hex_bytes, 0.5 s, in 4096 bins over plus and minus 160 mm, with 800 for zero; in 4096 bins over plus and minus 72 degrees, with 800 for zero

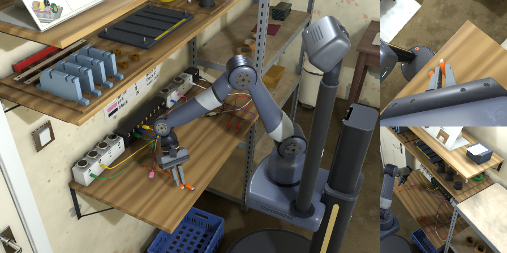R -55 1104 1116, 23 89 -40, -87 0 -50, 12. Base. Camera 2085, -1 60 80, 100 1 0

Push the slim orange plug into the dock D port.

4E29225255AD7FDC5BFFF800800800
